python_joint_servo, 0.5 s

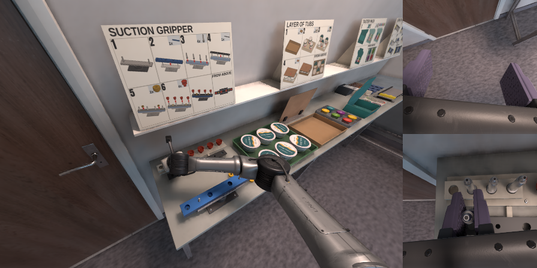R joints 71 24 -81 89 -149 63 62, 674 -56 103, 73 15 -67, 21 -98 0, 13. L joints 66 122 -40 137 -73 64 0, 293 457 370, 62 -4 -79, -34 -91 -22, 94. Torso joints 332. Base. Head -24 42. Camera 237 -34 638, 68 -30 -67, -41 -91 0
right.servo_j([1.234, 0.423, -1.420, 1.555, -2.593, 1.095, 1.081])
right.gripper.move(0.013)
left.servo_j([1.154, 2.133, -0.703, 2.387, -1.268, 1.110, 0.001])
left.gripper.move(0.094)
torso.move(0.332)
base.move(0.000, 0.000, 0.000)
head.move(-0.418, 0.729)

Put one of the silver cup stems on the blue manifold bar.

right.servo_j([1.208, 0.728, -1.395, 1.955, -2.620, 1.272, 1.229])
right.gripper.move(0.000)
left.servo_j([1.153, 2.133, -0.704, 2.389, -1.271, 1.108, 0.004])
head.move(-0.416, 0.730)
